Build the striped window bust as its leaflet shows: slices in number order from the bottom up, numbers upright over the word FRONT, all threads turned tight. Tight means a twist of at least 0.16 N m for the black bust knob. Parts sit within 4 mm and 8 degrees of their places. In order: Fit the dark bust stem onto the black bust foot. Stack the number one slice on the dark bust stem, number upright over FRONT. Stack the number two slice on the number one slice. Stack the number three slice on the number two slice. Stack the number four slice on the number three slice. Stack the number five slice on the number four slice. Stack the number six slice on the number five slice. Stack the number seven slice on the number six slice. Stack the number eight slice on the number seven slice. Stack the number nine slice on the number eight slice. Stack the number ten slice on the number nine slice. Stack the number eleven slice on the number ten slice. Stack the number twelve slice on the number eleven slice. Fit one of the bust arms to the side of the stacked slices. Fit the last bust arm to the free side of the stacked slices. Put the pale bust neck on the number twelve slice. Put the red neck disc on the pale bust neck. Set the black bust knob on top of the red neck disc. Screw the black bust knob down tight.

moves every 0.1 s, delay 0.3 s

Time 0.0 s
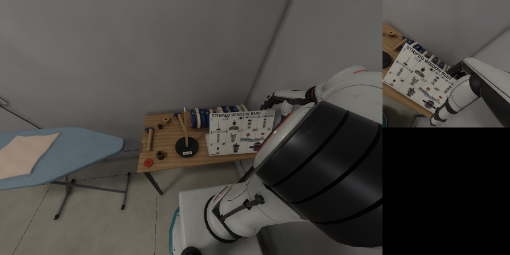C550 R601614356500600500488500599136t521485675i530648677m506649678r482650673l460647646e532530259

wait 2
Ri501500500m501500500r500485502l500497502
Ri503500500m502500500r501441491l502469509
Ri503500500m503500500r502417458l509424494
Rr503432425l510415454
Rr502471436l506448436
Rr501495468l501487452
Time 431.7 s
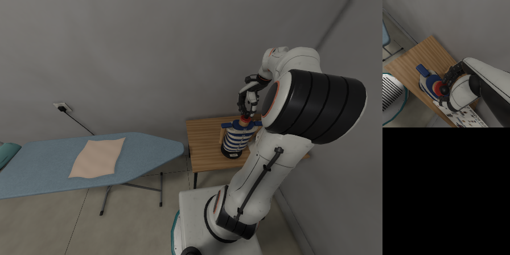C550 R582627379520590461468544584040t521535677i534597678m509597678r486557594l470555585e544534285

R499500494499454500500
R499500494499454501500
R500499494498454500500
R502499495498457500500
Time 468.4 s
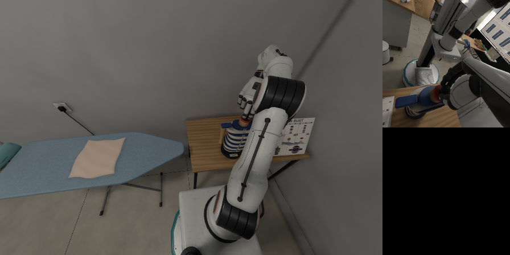C550 R583629379500600500446500416026t520542676i535587678m509592678r486561579l469560572e556553315

Rt500496500i499504500r500500504
Rr500500503l501498504
Rr500500503l501500502
Ri500499500r500500503l501500502
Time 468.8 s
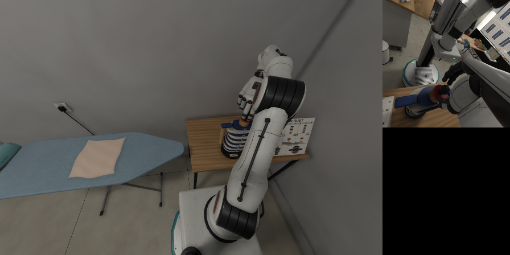C550 R583628379500600500446500416056t521528676i534606677m509605678r486558587l469557579e556553315

Rr500500503
Rr500500503
R500498498501500500500
R499491497505500499500
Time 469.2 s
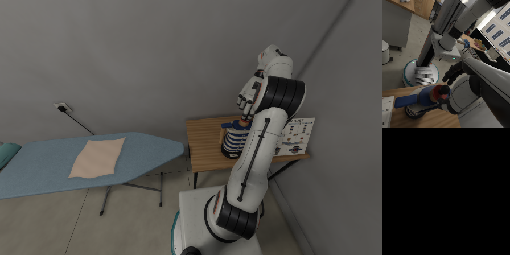C550 R583628379500600500446500416056t521528676i534605678m509605678r486558591l470556583e556553315

R498483496510500497500
R498473495513500496500
R498466495513500496500
R499467496511500496500
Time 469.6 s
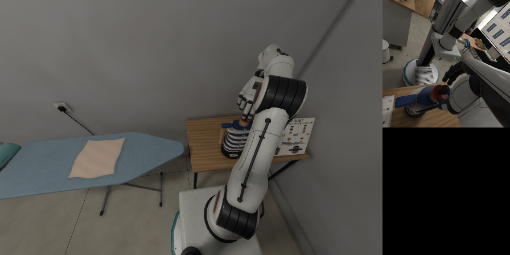C550 R583627379501600502446502416056t521528676i534605678m509604678r486557593l470556584e556551313

R499475497508500497500
R499486498504500499500
R500493498
R500498499500500500500
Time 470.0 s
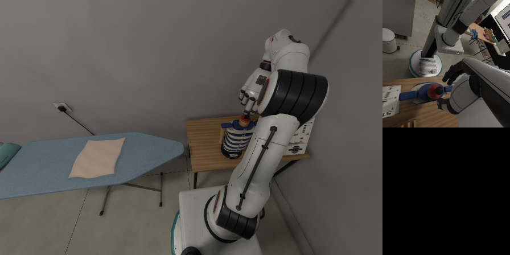C550 R583615379507598521447521418055t521528676i534605678m509604678r486557593l470556584e551541301

hold
hold
hold
R496493494t500494500i500506500m500507500
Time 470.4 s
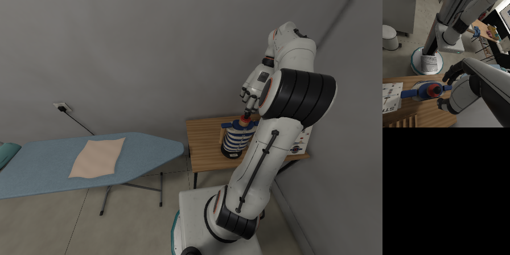C550 R583611379509597524447525419055t521528676i534605678m509604678r486557594l470556584e550540298

R492487488t500488500i500512500m500512500
R485483479t501484500i500516500m500516500
R478483471t501483500i500517500m500517500
R473487465t500483500i500517500m500517500
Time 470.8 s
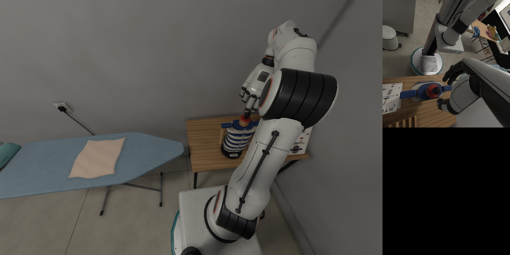C550 R582609377508597524447525419062t521525676i534608678m509609678r486557594l470556584e549539297

R470492461t500482500i500515500m500517500
R469495460t500483500i500517500m500517500
R470495461t500486499i500515499m500516500
R474495466t500491499m500510500
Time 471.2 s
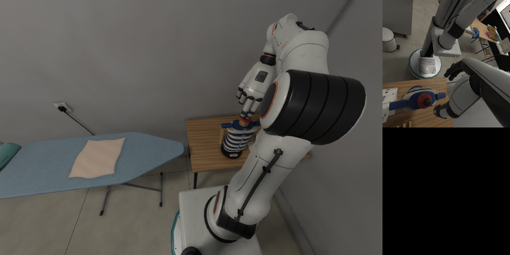C550 R572603365509596525447526419107t521503676i534631678m509631678r486557594l470556584e543534284

R479496472
R486498481
R491499489
R496500495
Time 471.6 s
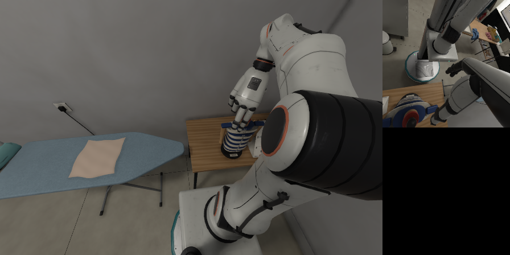C550 R560601350510596526447527419136t521485675i534648677m509649678r486557594l470556584e536530266

hold
hold
hold
hold
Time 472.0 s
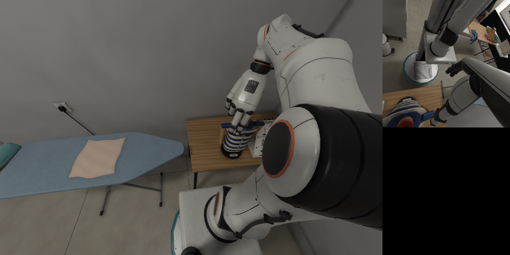C550 R556601345509596525447526419136t521484675i534648677m509649678r486557594l470556584e534530260

hold
R500500500
hold
hold
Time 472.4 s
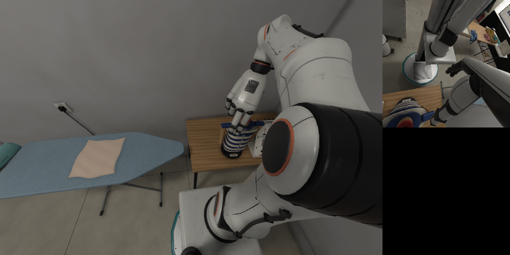C550 R556601345509597524447525419136t521484675i534648677m509649678r486557594l470556584e534530261

hold
hold
hold
hold
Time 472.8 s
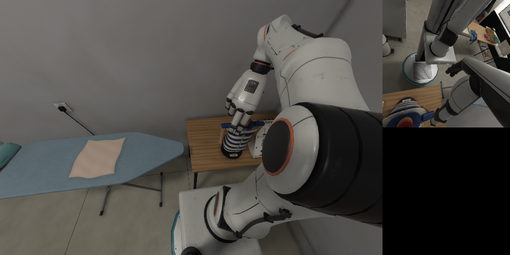C550 R556601345509597524447525419136t521484675i534648677m509649678r486557594l470556584e534530261

hold
